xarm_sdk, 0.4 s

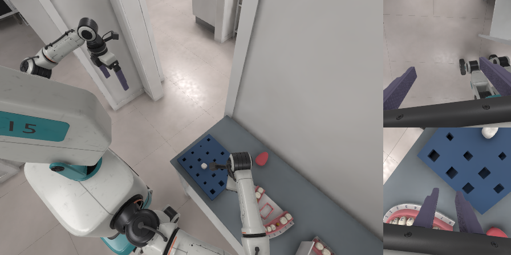R 376 -354 947, 0 -1 -100, 92 40 0, 34. L 400 330 1145, 0 0 -100, 0 -100 0, 128. Base. Camera 131 -388 1786, 37 35 -86, 62 -78 -5
right.set_servo_cartesian([376.0, -353.7, 947.4, -179.9, 0.3, 113.4])
right.set_gripper_position(225)
left.set_servo_cartesian([400.4, 330.1, 1144.7, -179.9, 0.0, 0.0])
left.set_gripper_position(850)
base.move(0.0, 0.0, 0.0)

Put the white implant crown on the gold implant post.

right.set_servo_cartesian([380.5, -254.0, 946.2, -179.8, -0.3, 95.6])
left.set_servo_cartesian([400.5, 330.2, 1144.6, -180.0, 0.0, 0.0])
base.move(-0.2, 0.0, 0.0)
